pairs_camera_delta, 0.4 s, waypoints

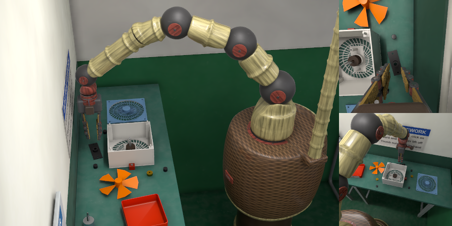R -311 84 2016, 0 81 58, -99 7 -9, 31. Base. Camera 1344, 0 -81 -59

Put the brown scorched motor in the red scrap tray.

position x=+19 y=-29 z=-21 rotation rx=+0.0 ry=+0.2 rz=-0.3 grip=+20 | base forward=+0 left=+0 turn_left=+0.0
